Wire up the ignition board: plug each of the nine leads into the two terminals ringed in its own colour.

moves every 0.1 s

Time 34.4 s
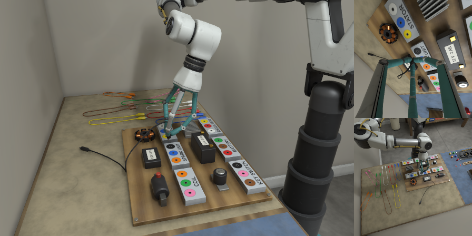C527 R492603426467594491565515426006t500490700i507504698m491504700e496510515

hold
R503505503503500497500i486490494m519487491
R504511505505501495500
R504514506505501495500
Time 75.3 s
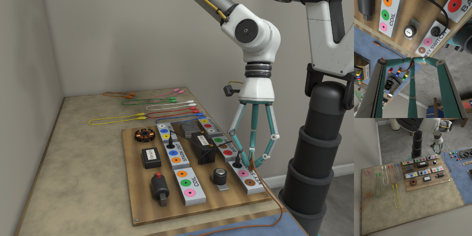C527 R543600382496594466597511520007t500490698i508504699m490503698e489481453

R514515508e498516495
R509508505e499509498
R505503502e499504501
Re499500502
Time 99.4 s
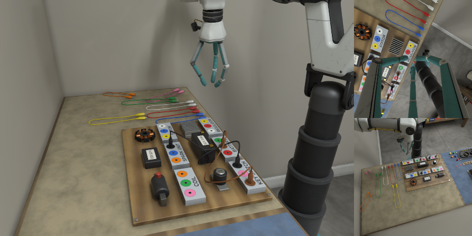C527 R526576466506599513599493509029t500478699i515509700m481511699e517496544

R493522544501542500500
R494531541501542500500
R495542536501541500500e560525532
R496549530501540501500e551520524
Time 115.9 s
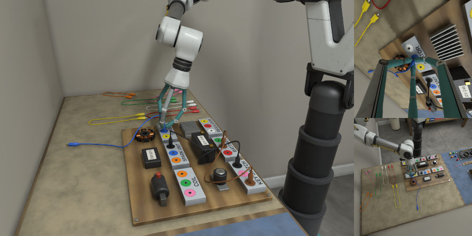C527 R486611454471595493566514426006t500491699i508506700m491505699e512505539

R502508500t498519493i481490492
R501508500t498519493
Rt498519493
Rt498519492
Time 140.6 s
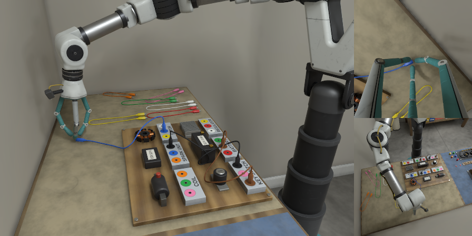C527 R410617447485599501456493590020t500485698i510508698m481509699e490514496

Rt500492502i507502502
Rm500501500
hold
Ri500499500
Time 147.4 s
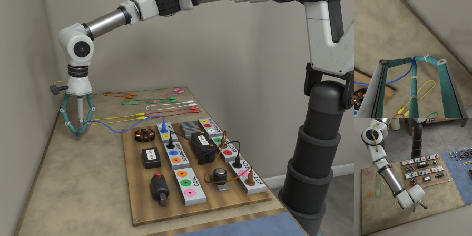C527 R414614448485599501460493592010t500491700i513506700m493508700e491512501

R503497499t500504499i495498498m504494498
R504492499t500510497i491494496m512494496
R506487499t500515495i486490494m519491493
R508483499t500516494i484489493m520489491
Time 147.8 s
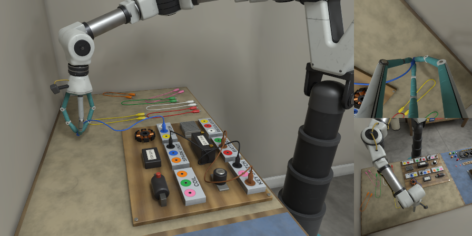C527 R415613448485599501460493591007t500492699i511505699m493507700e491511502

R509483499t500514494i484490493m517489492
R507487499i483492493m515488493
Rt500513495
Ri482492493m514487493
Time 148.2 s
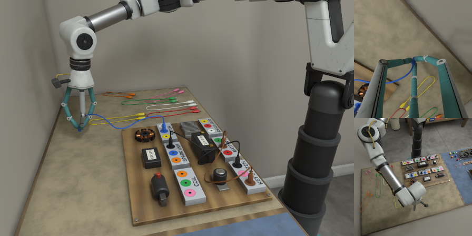C527 R417609448485599501460493591007t500493698i512504699m495508699e491509504

hold
hold
R506489499
R511480497501499499500
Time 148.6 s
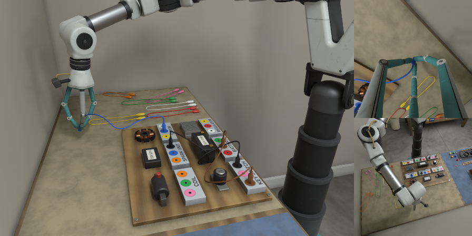C527 R417608448485599501460493592007t500493699i511504699m495508699e491509504

R520467493501493498500
R529461489501486496500e503482512
R540461485501477494500
R549466483502471492500
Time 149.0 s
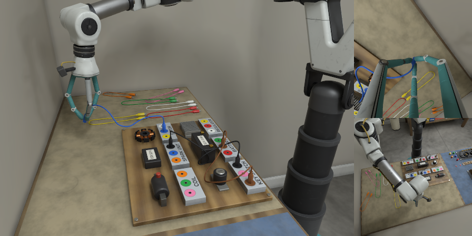C527 R425598445488599501449493586007t500493699i511504699m495508699e492503508

R555475480503467491500i482493493m514486492
R557484479504465490500
R557492478505464490500t500515494i480491491m517485491
R556496478505463491500t500513495i483492493m515486492
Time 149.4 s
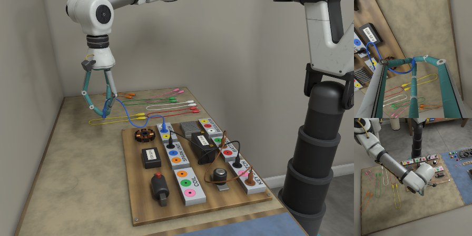C527 R443592438498600502420497560007t500493699i511505699m494508699e493501510

R556498478506463492500
R556498479507463492500
R558499478508463493500e493496481
R561499476508464494500
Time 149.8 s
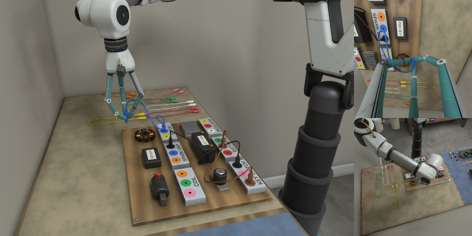C527 R462591432504599510402502521007t500492699i511505699m494508699e491500505

R563501476508466495500
R562504477508470496500
R557510480506476497500
R550515482504484498500
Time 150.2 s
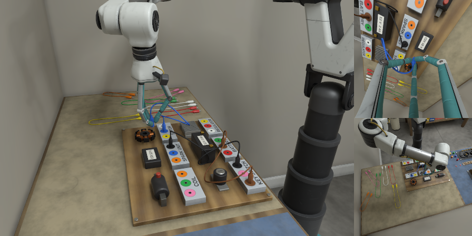C527 R481593425503598520401506486007t500492699i511505699m494508699e488500496

R539519486502491499500
R530521490
R520520494
R514516496
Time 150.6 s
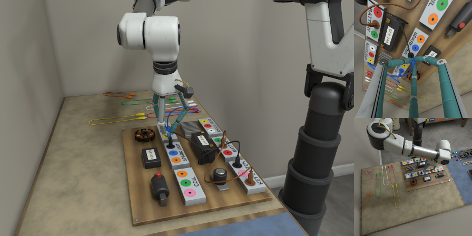C527 R492599421502597522403507478007t500492699i511505699m494508699e487504490

R508510498
hold
hold
hold
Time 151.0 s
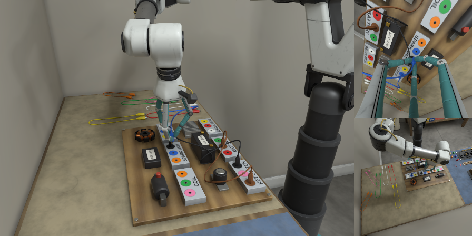C527 R494602420502597522403507478007t500493699i511505699m494508699e487505489

hold
hold
hold
R504506497500500502500
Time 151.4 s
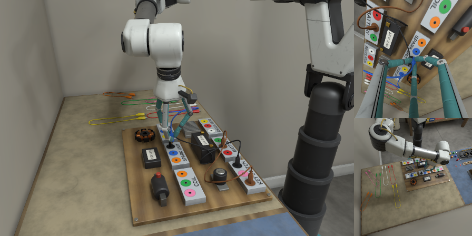C527 R494602420502598522403507478007t500493699i511505699m494508699e487505489

R506513494501501503500
R507516494
R505515495
R503512498
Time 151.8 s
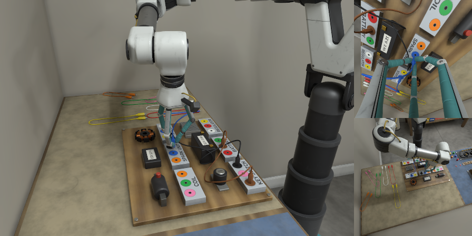C527 R495607419500597523402505479007t500492699i511505699m494508699e487507486

R502510500
R502508500
R501508500
hold
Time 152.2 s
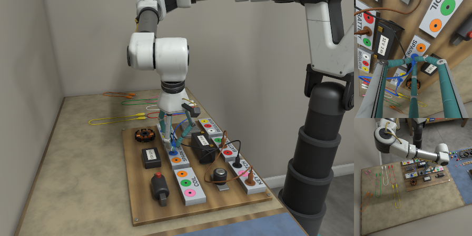C527 R495610419500597523402505479006t500493699i511505699m494508699e487509485

Rt500514495i481491492m516486492
Rt500516494i479489491m519485491
Rt500518493i476488489m521483489
Ri475488489m522483489
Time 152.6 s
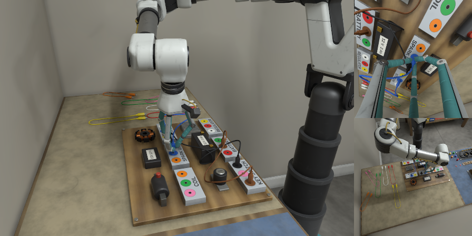C527 R495610419500597523402505479006t500493698i511504699m495508699e487509485

hold
R502503500
R502505500
R502508500
R501509501
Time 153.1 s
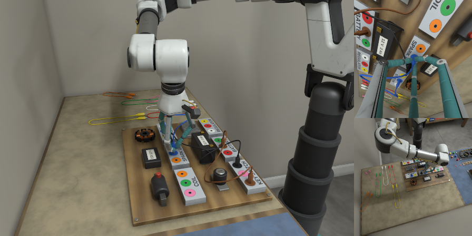C527 R495611419500597523402505479006t500493698i511504699m495508699e487509485

R501509501
hold
hold
hold
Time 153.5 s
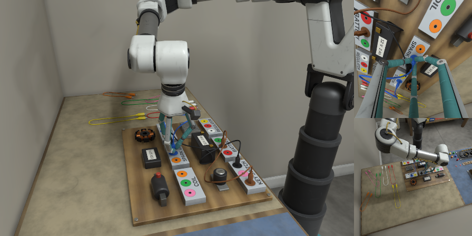C527 R495611419500597523402505479006t500493698i510504699m495508699e487510485

R501509502
R501510502500500500500
hold
hold
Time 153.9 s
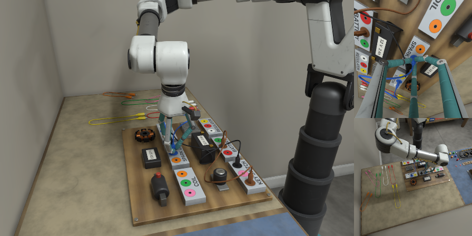C527 R495612418500597523402505479006t500493698i510504698m495508699e487510485

hold
R501503502
R501497502
R501496501
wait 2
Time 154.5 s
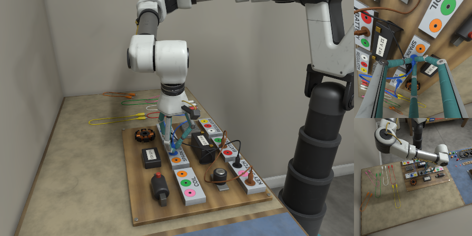C527 R495611419500597523402505479006t500493698i511504699m495508699e487510485

Rt500515494i479490491m518485490
Rt500513495i483492493m515487492
hold
R502497500
R502494500e500495502
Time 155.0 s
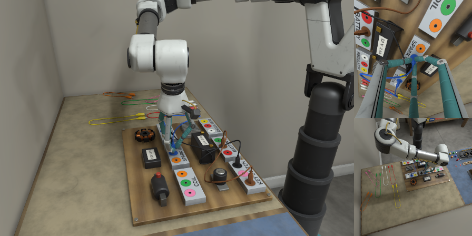C527 R495611419500597523402505479006t500492698i511504699m495508699e487509485

R502490500e500493503
R502487500t500514495i481491492m516486491e500493503
R502486500t500513495i482492493m515487492e500494503
R501485500e500494505
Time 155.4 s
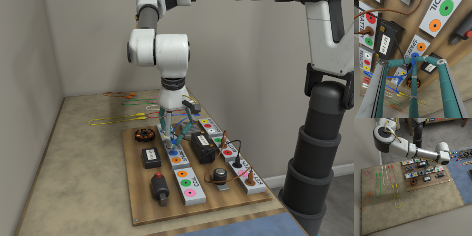C527 R495607419500597523402505479006t500492698i511504699m495508699e487507486

R500485501e500492506
R498485504e501494509
R497489505e501495508
R498493504
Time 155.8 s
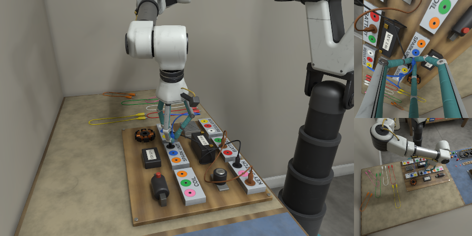C527 R494603420500597523402505479006t500492698i511504699m495508699e487505487

hold
hold
hold
R504505497500500505500
R506512495500501509500
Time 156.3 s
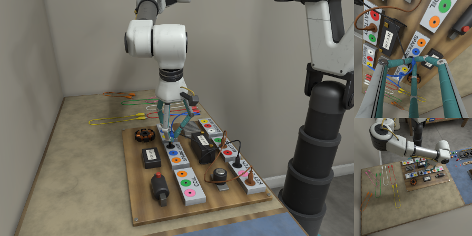C527 R494603420499597523402504479006t500492698i511504699m495508699e487504488

R507515495500501509500
R505514497
R503512499
R502510500
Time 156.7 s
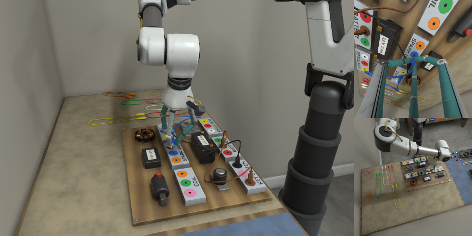C527 R495608419492597523402496480006t500492698i511504699m495508699e487506484

R501508500
R501507499
R501505499
Rt500514495i481491493m516486492
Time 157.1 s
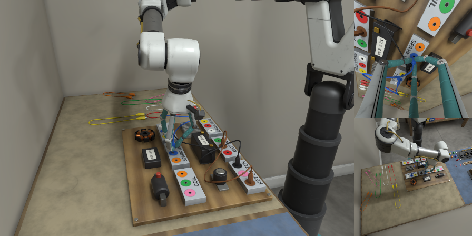C527 R495610419492597523402496480006t500493698i511504699m495508699e487508484

Rt500516494i479490491m519484490
R501503501t500517493i477488490m521483489
Rt500518493i475488489m522483488
hold
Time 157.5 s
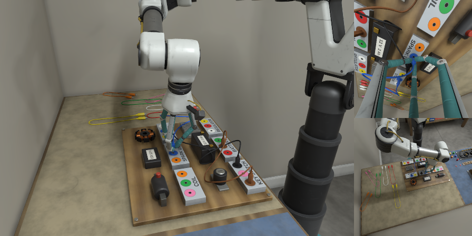C527 R495610419491597523402496480006t500493698i511504699m495508699e487508484

R502504501
R502506501
R501508501
R501510501
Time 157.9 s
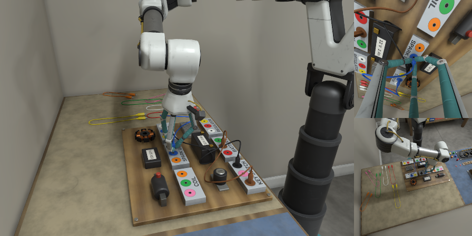C527 R495611419491597522402496480006t500493698i511504699m495508698e487508484

R501510502
R501510502
hold
hold
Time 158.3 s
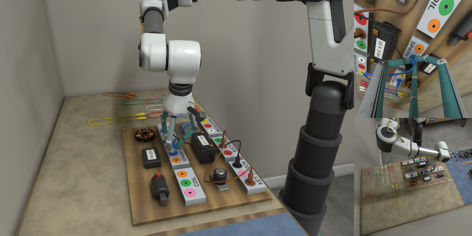C527 R495611418491597522402496480006t500493698i511504699m496508697e487508483

hold
R500501503
R500494502
R500489502
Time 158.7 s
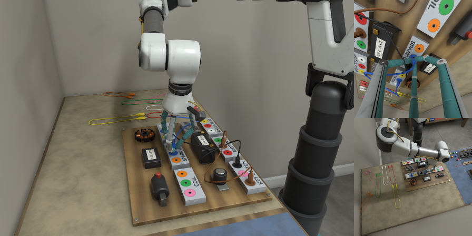C527 R495611418491597522402496480006t500493698i511504699m496508698e487508484

R501485501
R502482500t500515494i478490491m517485492
R502482500t500512496i482492493m514487494
R500484502
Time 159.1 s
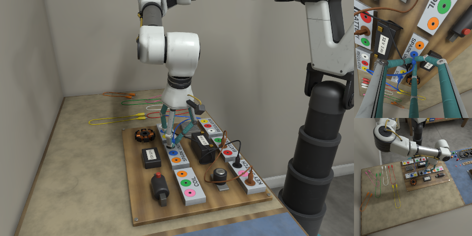C527 R494606419492597522402496480006t500493698i511504699m495508698e486506485

R498487505
R498491506
hold
hold
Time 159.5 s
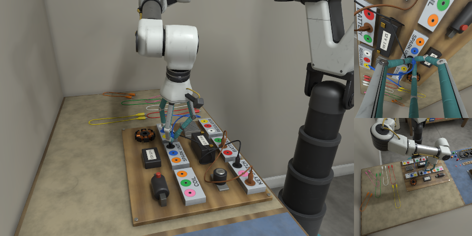C527 R494603420492597522402496480006t500492699i512504699m495508699e487504487

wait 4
R501500499
hold
hold
hold
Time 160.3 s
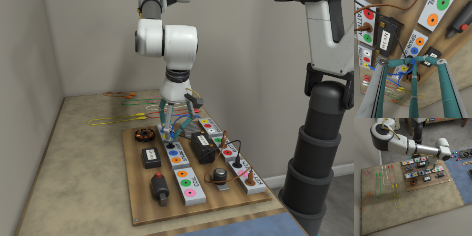C527 R493603420492597523402496480006t500492699i512504699m495508699e487504487

hold
R501489500
R499479500
R491469500
R480467499
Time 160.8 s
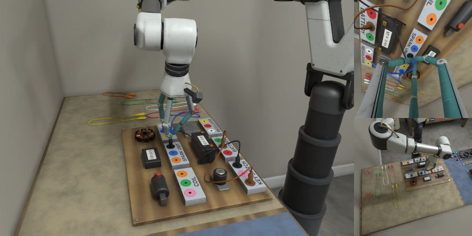C527 R492598420492597522402496480006t500492699i512504699m495508699e487502488

R466471500497502500500
R456479500494505501500
R449487502490509502500e505493527
R447493502486513503500
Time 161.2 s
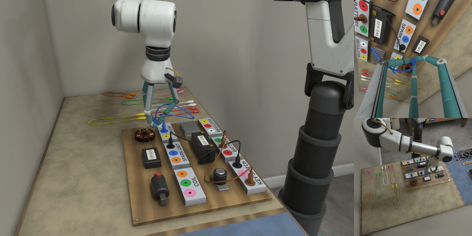C527 R479591420492598517401495485006t500492699i512504699m495508699e488498494

R447496502483516504500
R447498502480518506500
R447499503479520508500
R448503503478520509500
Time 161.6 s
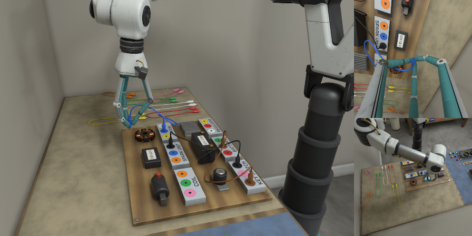C527 R461590420489599499401489506006t500492699i512504699m495508699e491500505

R450509501479520510500
R454518500480519511500t500514495i481492492m515486492
R461528497483518511500t500516494i478490491m518485491
R468536495485515510500t500518493i476489490m520484490
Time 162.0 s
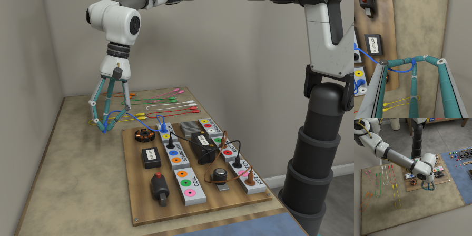C527 R444595419475595481407482531006t500492699i511504699m495508699e494504513

R476541493489511508500t500519493i475488489m521483489
R483542493493507506500e498517490
R489538493
R493532494t500513495i481493493m514487493
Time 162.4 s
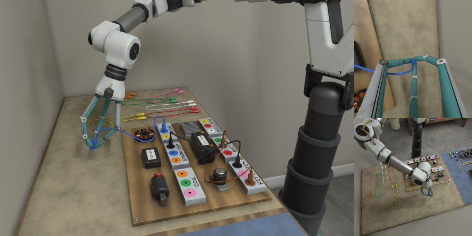C527 R436609416466591475412479542006t500493699i512503699m496508699e494510510

R497526495
R498518497
R499510498
hold
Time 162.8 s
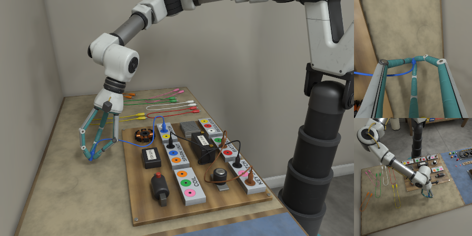C527 R435616415466590475412479543006t500492699i512504699m496508699e493513507

hold
hold
hold
R502499499t500495499i506504500m495503499
Rt500494500i508504501m494504500
